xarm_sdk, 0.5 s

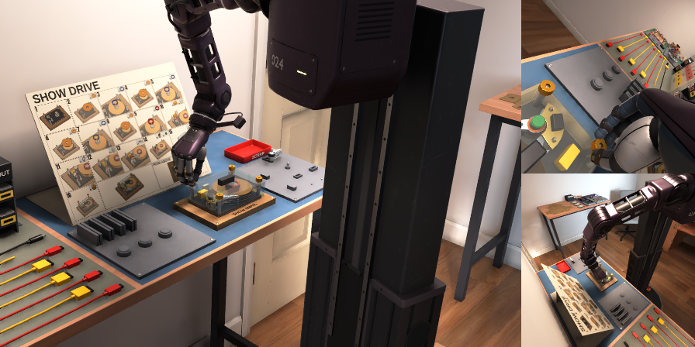R 29 -467 76, 0 0 -100, 91 42 0, 10, tips 12 26 104, 20 48 106, 6 49 106, -8 35 49, -18 34 44. Base. Camera 719 799 754, -52 -75 -41, -83 55 6
arm.set_servo_cartesian([28.8, -467.2, 75.6, 179.9, 0.1, 114.7])
arm.set_gripper_position(101)
arm.move_thumb(12.0, 26.5, 104.3)
arm.move_index(20.0, 48.2, 105.6)
arm.move_middle(5.5, 49.2, 105.6)
arm.move_ring(-8.3, 35.1, 48.6)
arm.move_little(-18.2, 34.5, 44.4)
base.move(0.0, 0.0, 0.0)

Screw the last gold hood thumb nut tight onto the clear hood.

arm.set_servo_cartesian([29.5, -468.2, 75.0, 179.9, 0.3, 44.5])
arm.set_gripper_position(0)
arm.move_thumb(13.8, 34.0, 102.4)
arm.move_index(19.7, 44.5, 104.6)
arm.move_middle(5.3, 45.5, 104.1)
arm.move_ring(-8.3, 35.1, 48.4)
arm.move_little(-17.6, 33.8, 45.1)
